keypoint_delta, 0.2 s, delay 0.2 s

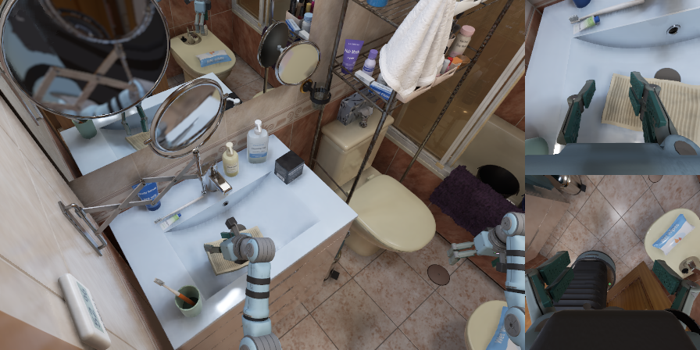R 676 948 409, 0 100 0, 99 0 -14, 120. L -113 940 455, -56 71 42, 76 26 59, 55. Camera 1835, 2 79 61, 100 -3 0

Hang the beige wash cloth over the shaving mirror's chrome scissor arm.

R500500500 L486534517549515497533529515
